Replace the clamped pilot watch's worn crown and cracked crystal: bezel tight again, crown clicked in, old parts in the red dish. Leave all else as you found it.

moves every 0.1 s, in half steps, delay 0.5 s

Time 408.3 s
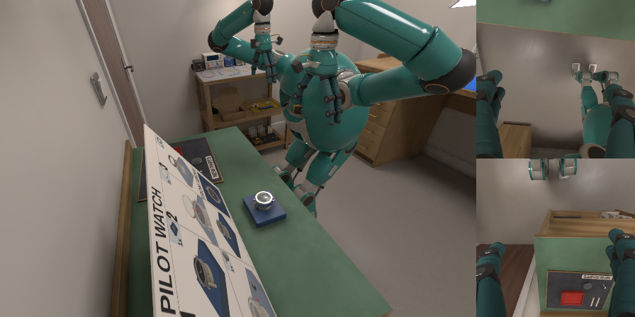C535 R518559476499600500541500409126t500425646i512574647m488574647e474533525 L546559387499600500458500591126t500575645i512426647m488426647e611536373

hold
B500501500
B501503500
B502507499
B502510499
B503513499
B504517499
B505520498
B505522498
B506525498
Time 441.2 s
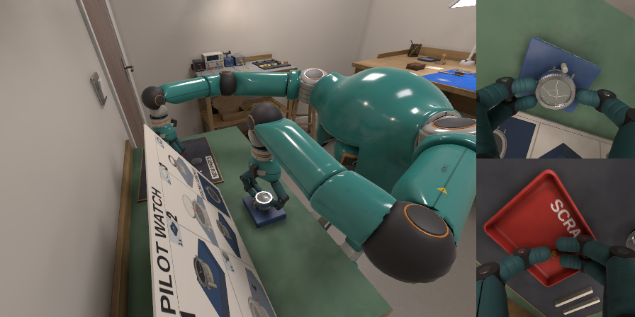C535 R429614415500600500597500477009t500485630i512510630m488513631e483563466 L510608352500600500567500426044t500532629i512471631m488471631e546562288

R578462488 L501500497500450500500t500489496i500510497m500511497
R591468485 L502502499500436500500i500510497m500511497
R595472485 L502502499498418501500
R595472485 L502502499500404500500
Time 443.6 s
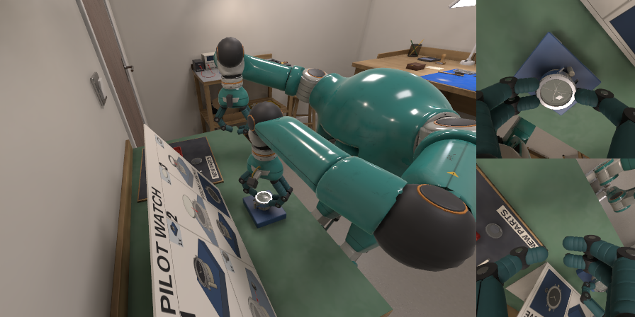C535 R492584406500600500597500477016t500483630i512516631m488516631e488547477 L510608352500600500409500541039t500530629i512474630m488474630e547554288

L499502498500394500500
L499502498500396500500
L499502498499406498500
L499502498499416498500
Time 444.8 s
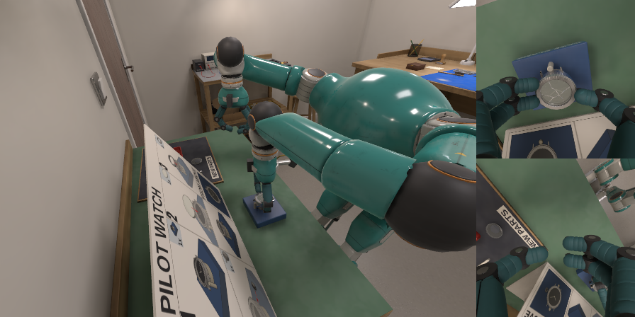C535 R492584406500600499597500477016t500483630i512516631m488516631e488546477 L510608353499600500511500401039t500530629i512474630m488474630e549547288

L501492497500504500500t500502500i500498500m500498500
L499492498500522500500t500504500i500497500m500497500
L500496500500542500500t500505502i500496500m500496500
L500500500500560500500t500504503i500493504m500493504
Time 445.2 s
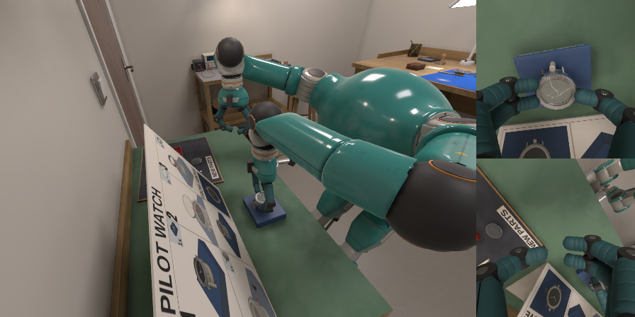C535 R492584406500600500597500477019t500482630i512517631m488517631e488546477 L510607353499600500516500401039t500530629i512474630m488474630e549547288

L500502500500576500500
L500500500500590500500e500506500
L501500502500600500500t500500501i500499501
L501500502500604500500
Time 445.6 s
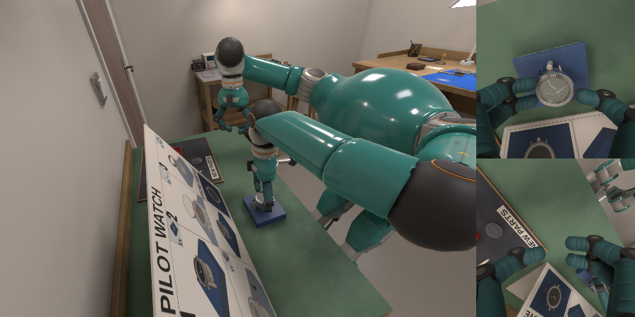C535 R492584406500600500597500477022t500480630i512519631m488519631e488546477 L510606352499600500505500400044t500533629i512471631m488471631e549546288

L498500501500604500500
L498500501500604500500t500500501
L500500500500604500500e497508502
L500500500500606500500
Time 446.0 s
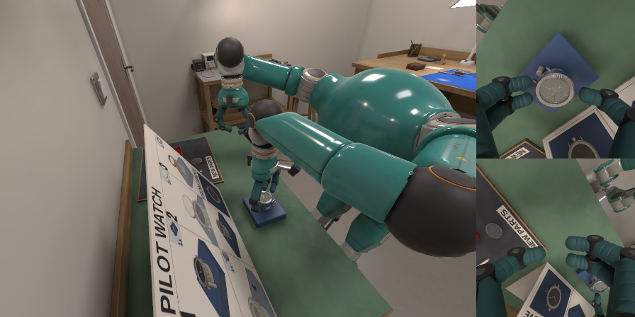C535 R492584406500600500597500477022t500480630i512519631m488519631e488547477 L510606352499600500447500415054t500536632i512465634m488465634e549548288

L500500500500606500500
L500500500500604500500
L500500500500604500500
L502500499500606500500e498508501
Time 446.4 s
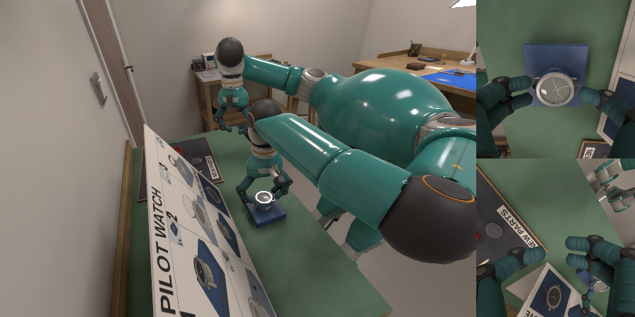C535 R492584406500600500597500477022t500480630i512519631m488519631e488547477 L510606352500600501403500477054t500536633i512465634m488465634e548551288

L501500502500606500500
L501500502500606500500
L500502500500604500500
L499500498500604500500e498506501
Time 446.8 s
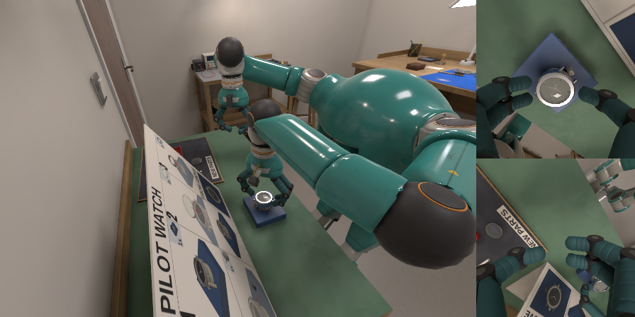C535 R492584406500600499597500477022t500480630i512519631m488519631e488547477 L510606352500600500415500553054t500535634i512465634m488465634e547554288

L502500499500604500500
L502500499500604500500
L500500500500606500500
L500500500500606500500e500502500
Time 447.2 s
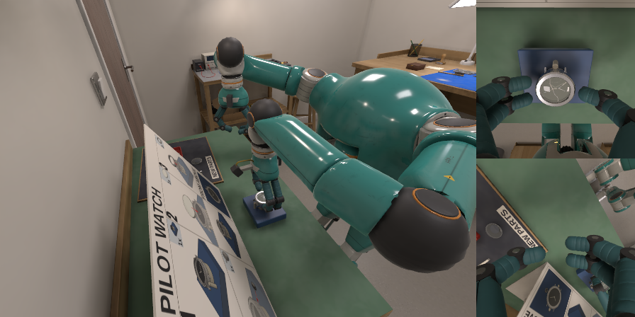C535 R492584406500600500597500477022t500480630i512519631m488519631e488546477 L510606353500600500478500598054t500535634i512465634m488465634e547556288

L500500500500604500500
L499500498500604500500
L499500498499604498500
L498500501500604500500
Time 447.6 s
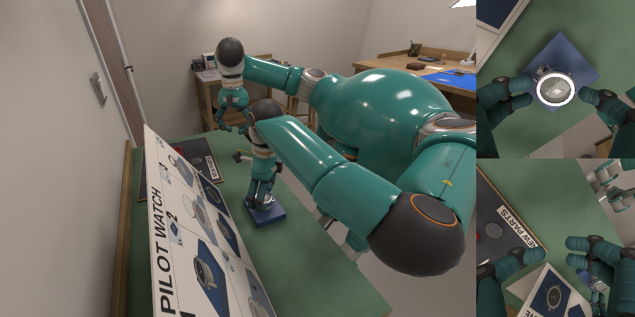C535 R492584406500600500597500477022t500480630i512519631m488519631e488547477 L510606352500600500553500585054t500535634i512465634m488465634e547558288

L500500500502604499500
L500500500500596500500
L500500500500584500500
L500500500500568500500
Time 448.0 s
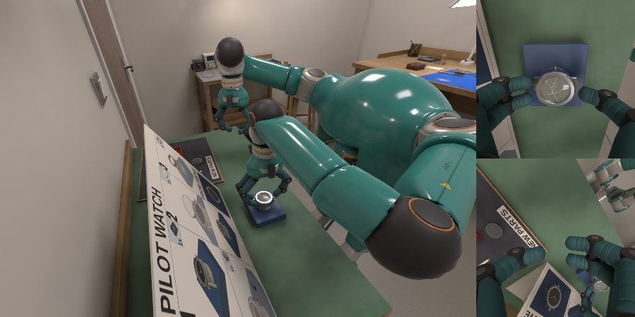C535 R492584406500600500597500477022t500480630i512519631m488519631e488547477 L510606352499600500597501522054t500535634i512465634m488465634e546559288

L500500500500552500500
L500500500500530500500e500496500
hold
hold
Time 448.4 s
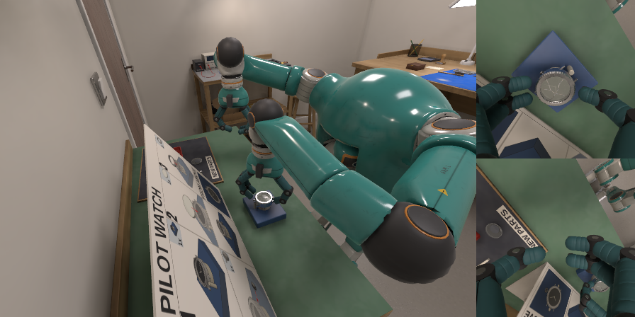C535 R492584406500600500597500477022t500480630i512519631m488519631e488547477 L510606352499600500587501451054t500535634i512465634m488465634e546562288

hold
L500502500t500498497i500504496m500504496
L498504501t500495496i500505496m500505496
L498506501i500505497m500505497
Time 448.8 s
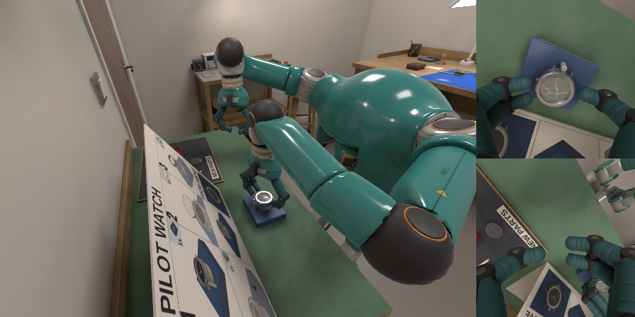C535 R492584406500600500597500477022t500480630i512519631m488519631e488547477 L510606352499600500567500426054t500535634i512465634m488465634e546563288

L500506500i500504499m500504499
L500506500i500505500m500505500
L500504500t500504503i500505500m500505500
Li500500499m500502500
L502502499500496500500t500496498i500505499m500504499
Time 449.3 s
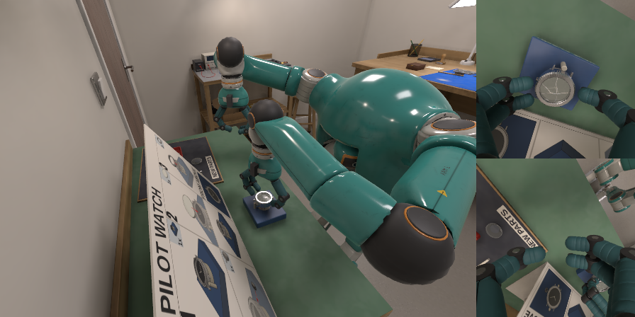C535 R492584406500600500597500477022t500480630i512519631m488519631e488547477 L510607352499600500567501426048t500533631i512468632m488468632e546562288

L502502499499480498500t500491496i500507498m500507498
L502500499499458498500t500488495i500509498m500509497
L502500499500438500500
L502500499500424500500t500492497
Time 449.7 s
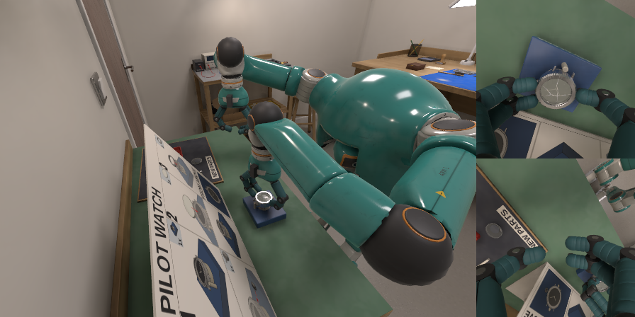C535 R492584406500600500597500477022t500480630i512519631m488519631e488547477 L510608352499600500567501426043t500532630i512472631m488473631e546563288

L502502499500412500500i500508497
L502502499500400500500
L502500499498396501500e502488499
L502500499500396500500
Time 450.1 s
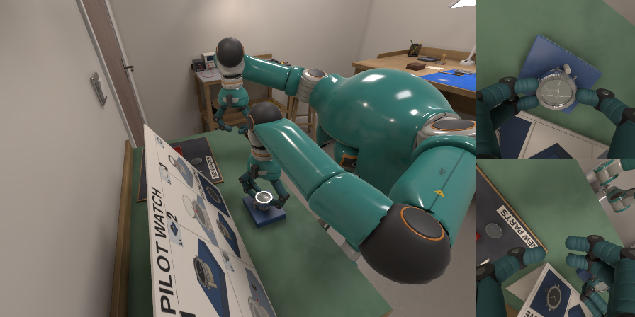C535 R492584406500600500597500477022t500480630i512519631m488519631e488547477 L510608352500600500578500437040t500531630i512474630m488474631e546563288

L500500500500396500500
L500502500500394500500
L501500502500394500500e502488499
L501500502500394500500
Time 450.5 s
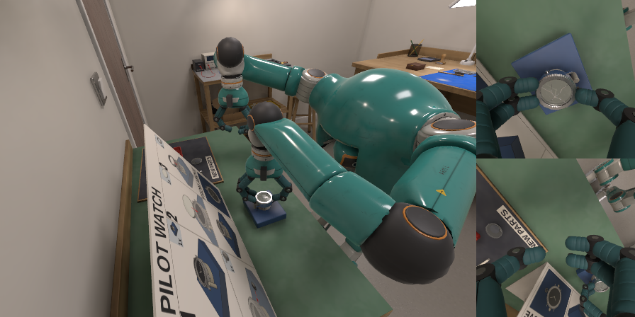C535 R492584406500600500597500477022t500480630i512519631m488519631e488547477 L510608352500600500600500497040t500531630i512474630m488474630e546562288

L500500500500394500500
L500500500500396500500
L500502500500396500500
L500502500500394500500e503484501
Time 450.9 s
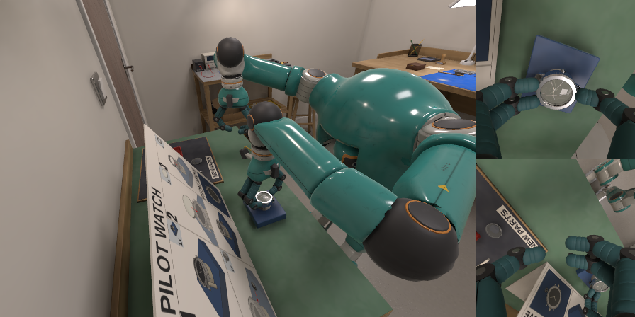C535 R492584406500600500597500477022t500480630i512519631m488519631e488547477 L510608352500600499573500569040t500531630i512474630m488474630e546560288

L500502500500394500500
L498502501500396500500
L498502501500396500500
L498500501499394498500
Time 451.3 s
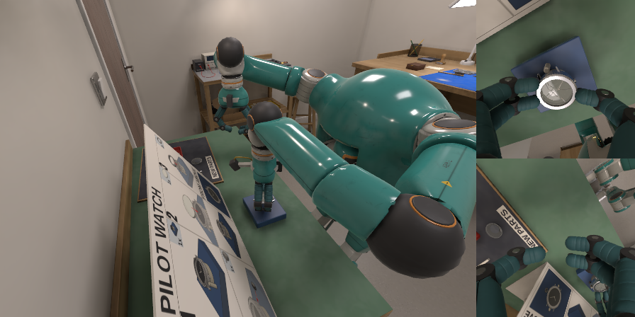C535 R492584406500600500597500477022t500480630i512519631m488519631e488547477 L510607352500600500503500600040t500531630i512474630m488474630e547558288

L498502501499394498500
L497502499498394501500
L499500498498396501500e503484501
L499502498500394500500
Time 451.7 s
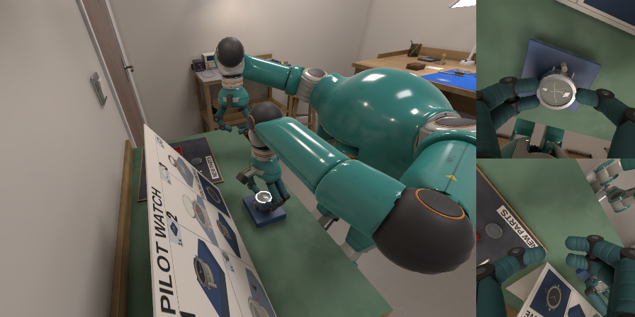C535 R492584406500600500597500477022t500480630i512519631m488519631e488546477 L510608352500600501431500572040t500531630i512474630m488474630e547556288

L499502498500394500500
L499502498500396500500
L499502498499394498500
L499502498499396498500e503482501
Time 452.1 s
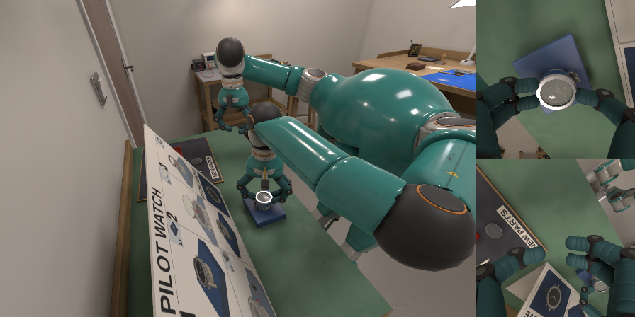C535 R492584406500600500597500477022t500480630i512519631m488519631e488546477 L510607352500600500400500502040t500531629i512474630m488474630e547554288

L499502498500404500500
L501502497500416500500
L501502497500432500500
L501502497500446500500
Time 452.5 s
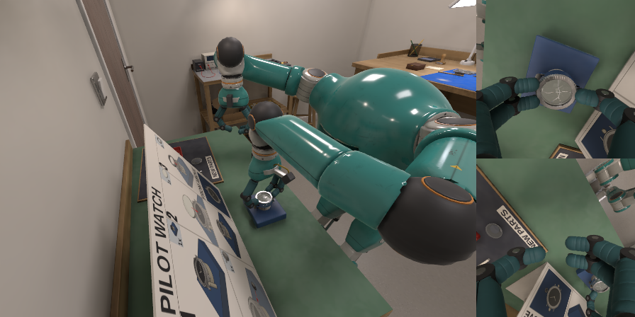C535 R492584406500600500597500477022t500480630i512519631m488519631e488547477 L510607353499600501428500431039t500531629i512474630m488474630e548552288

L501502497500470500500
Lt500493499i500508497m500508497
hold
hold
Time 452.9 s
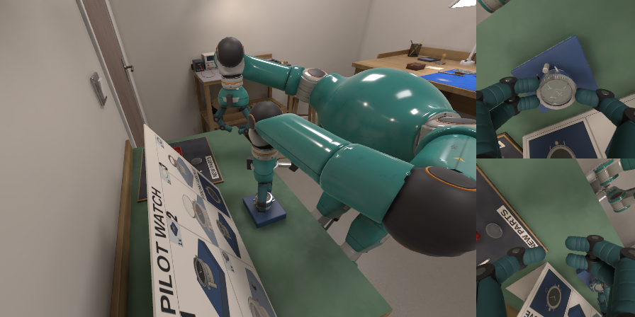C535 R492584406500600499597500477022t500480630i512519631m488519631e488546477 L510607353499600500490500400039t500531629i512474630m488474630e548549288

L501500497t500496499i500504499m500504499
L501498497t500500499i500501500m500500501
L501494497500500500500t500501499i500499500m500499500
L501494497500504500500t500503500i500497500m500498500
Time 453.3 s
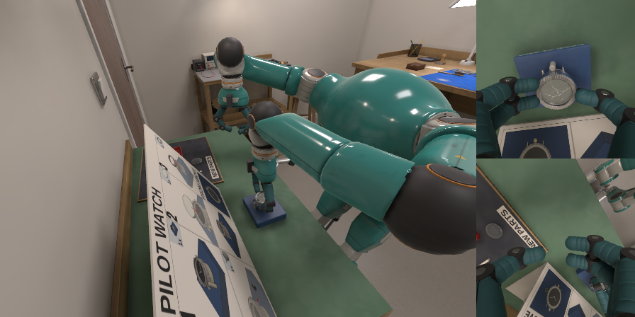C535 R492584406500600499597500477022t500480630i512519631m488519631e488547477 L510607353499600500515500401040t500531630i512474630m488474630e548548288

L501494497500522500500t500504501i500496499m500497499
L499498498500542500500t500506505i500493504m500492504
L500500500500560500500t500503503m500492504
L501500502500574500500t500501502m500495504
L501500502500588500500t500499500m500499501
L498500501500598500500
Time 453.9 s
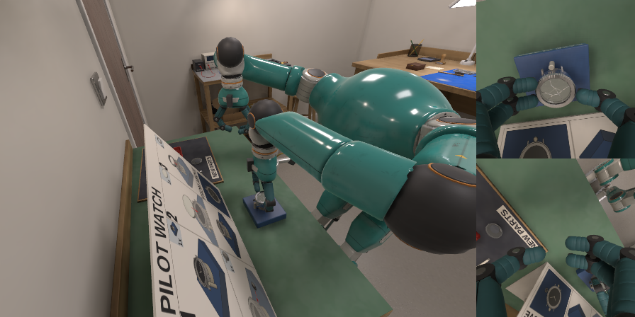C535 R492584406500600500597500477022t500480630i512519631m488519631e488547477 L510606352499600500513500401044t500533629i512472631m488472631e549548288

L500500500500604500500e498504501
L500500500500604500500t500500501
L500500500500602500500
L500500500500602500500
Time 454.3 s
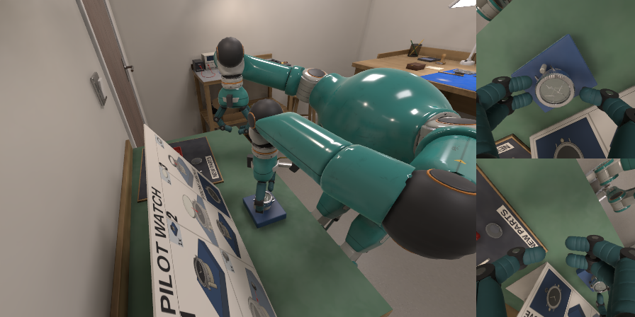C535 R492584406500600500597500477022t500480630i512519631m488519631e488546477 L510606352499600500465500406055t500537633i512465635m488465635e548549288

L500500500499594498500
L500500500500582500500
L500500500500566500500
L500500500500552500500
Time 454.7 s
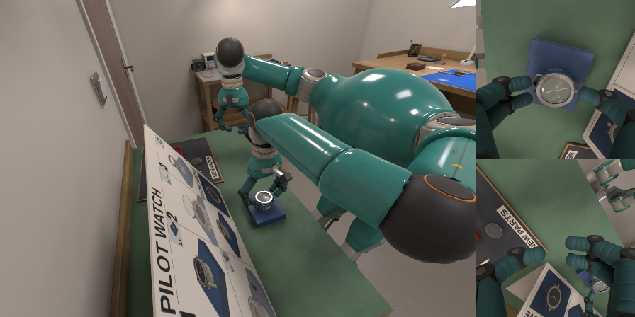C535 R492584406500600500597500477022t500480630i512519631m488519631e488547477 L510606352500600500410500457054t500536634i512465635m488465635e548551288

L500500500500530500500
L500500500
hold
hold
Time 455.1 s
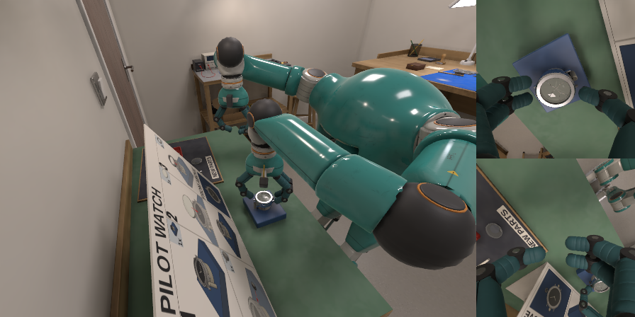C535 R492584406500600500597500477022t500480630i512519631m488519631e488547477 L510606352500600500402500521054t500536634i512465635m488465635e547554288

L498502501t500495496i500505496m500505496
L499506503
L499508503t500496496
L500506500i500503498m500503498
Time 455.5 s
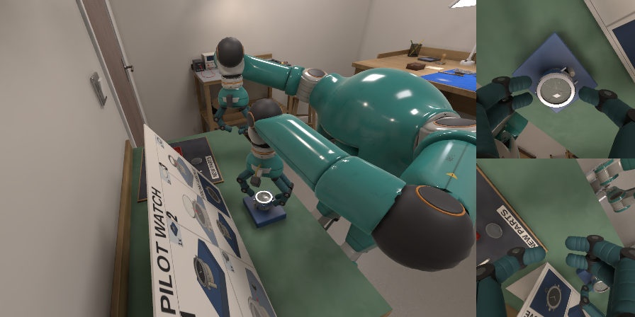C535 R492584406500600500597500477022t500480630i512519631m488519631e488547477 L510606352500600500408500539054t500536634i512465635m488465635e547555288

L500504500i500505499m500505499
L500504500t500499500i500501500m500505500
Lt500498500m500501500
L500502500500498500500t500496500i500501500m500501500
L500502500500480500500t500493499i500504499m500503499
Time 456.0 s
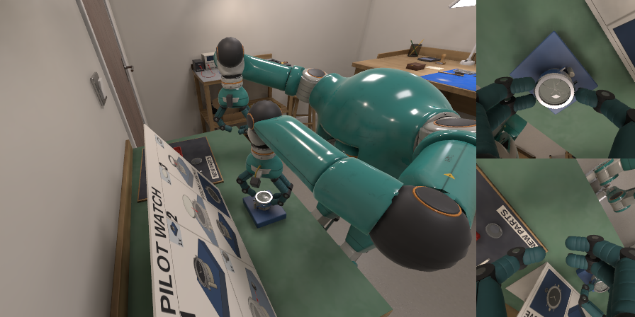C535 R492584406500600500597500477022t500480630i512519631m488519631e488547477 L510607353500600500408500539045t500531630i512470631m488470631e547555288

L500502500500458500500t500491497i500507498m500506498e503488498
L500502500500440500500t500491497m500507497
L502500499500426500500i500507498
L502500499500412500500
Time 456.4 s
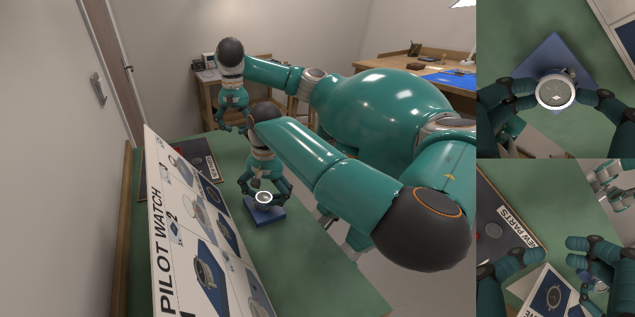C535 R492584406500600500597500477022t500480630i512519631m488519631e488547477 L510608353500600500408500539043t500531629i512471631m488472631e547556288

L502502499500400500500
L502502499500396500500
L502502499500396500500
L502502499500396500500e503486501
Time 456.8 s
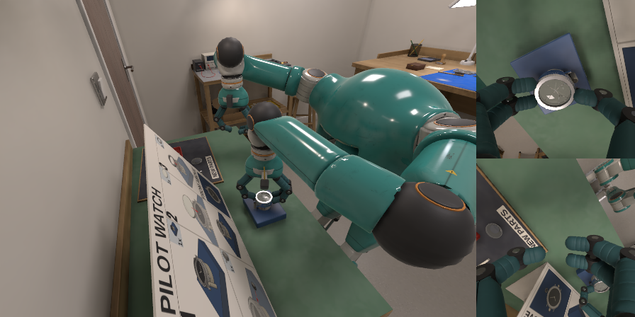C535 R492584406500600500597500477022t500480630i512519631m488519631e488547477 L510608353500600500400500505040t500529629i512471630m488472630e547554288

L502500499500398500500
L503500501500406500500
L501502502500416500500
L500500500500432500500
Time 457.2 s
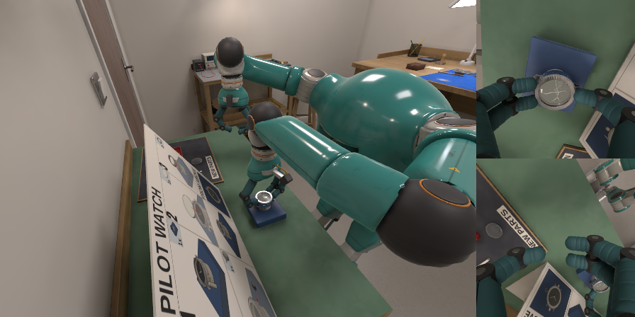C535 R492584406500600500597500477022t500480630i512519631m488519631e488547477 L510608352500600500423500436040t500529629i512472630m488472630e548553288

L500500500500448500500
L500498500500470500500
L501494502
L500490500
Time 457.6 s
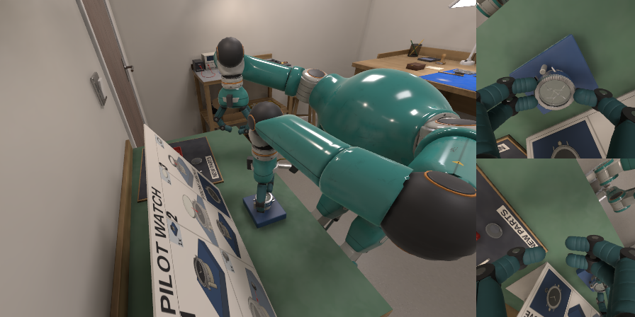C535 R492584406500600500597500477022t500480630i512519631m488519631e488547477 L510608352499600500485500401040t500529629i512472630m488472630e548550288

L500490500
L500492500500500500500
hold
hold
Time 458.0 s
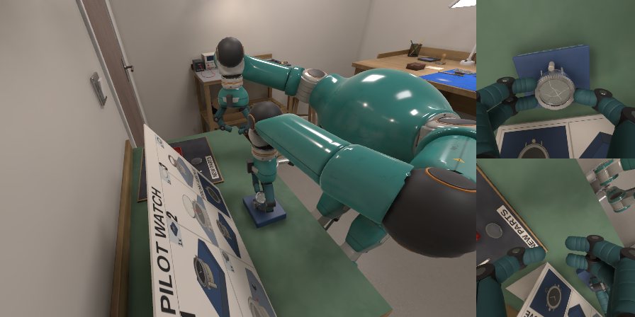C535 R492584406500600500597500477022t500480630i512519631m488519631e488547477 L510607352500600500517500401040t500529629i512472630m488472630e548549288

hold
L500490500
L500476500
L501458495
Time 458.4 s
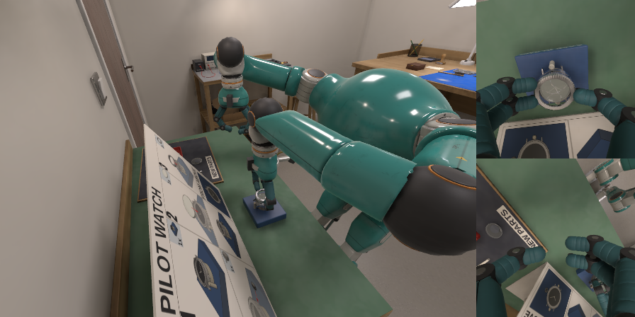C535 R492584406500600500597500477022t500480630i512519631m488519631e488547477 L510605352500600500517500401040t500529630i512472630m488472630e548548288

L507448484
L518462455e540478470
R502500496 L532486427e562490451
R508504477 L537500412e576502440
R515508457 L538502409e579506445
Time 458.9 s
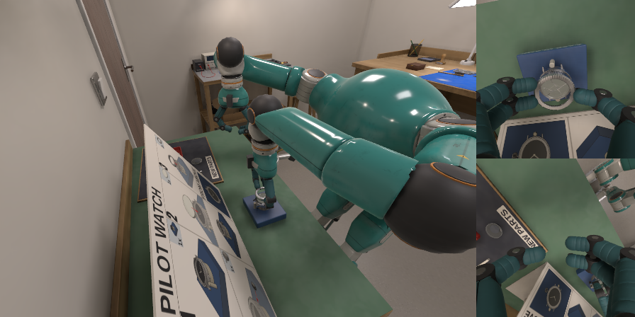C535 R492584406500600500597500477022t500480630i512519631m488519631e488547477 L510603352500600500517500401040t500529630i512472630m488472630e549547288

R520510431 L536500410e582502453
R529514410 L537502412
R535516400 L535500416
R534518398500500500500e497498394 L532502424
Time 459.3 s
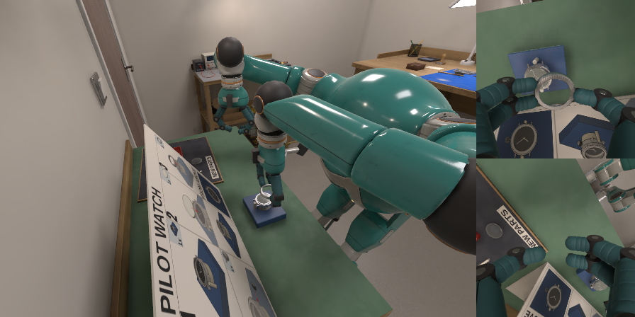C535 R492584406500600499597500477022t500480630i512519631m488519631e488547477 L514595343499600500517500401040t500529630i512472630m488472630e557543282

R534520398e504498394 L525500442
R535522400e510502397 L517500461
R535528404 L507500480t500491496m500505499
R534532414 L501500495
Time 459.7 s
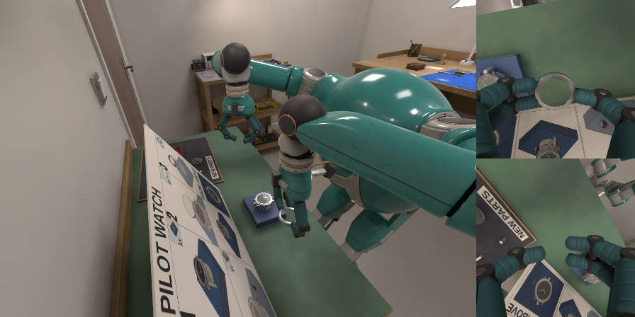C535 R496586392500600500597500477022t500480630i512519631m488519631e485547462 L522596324499600500517500401040t500529630i512472630m488472630e576544271

R527526434
R516518456
R509510479
hold
